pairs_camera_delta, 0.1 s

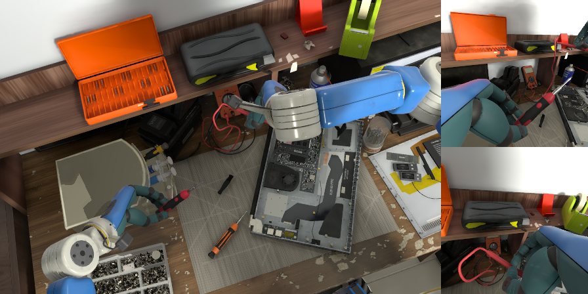R 62 -62 856, -39 39 83, 36 -77 53, 0, tips 18 36 106, 19 52 109, 7 45 62. L -121 126 870, 72 19 67, 22 85 -48, 11, tips 15 -33 124, 21 -59 125, 3 -59 125. Camera 990, -7 -48 -87

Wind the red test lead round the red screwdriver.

R: position x=+1 y=+12 z=-26 rotation rx=-1.2 ry=-0.6 rz=-5.3 thumb thumb_x=+1 thumb_y=+8 thumb_z=-4 index index_x=+1 index_y=-8 index_z=-6 middle middle_x=+0 middle_y=-1 middle_z=+1 | L: position x=+0 y=+0 z=+0 grip=-11 thumb thumb_x=+2 thumb_y=-21 thumb_z=-8 index index_x=-1 index_y=+13 index_z=-6 middle middle_x=+1 middle_y=+8 middle_z=-4
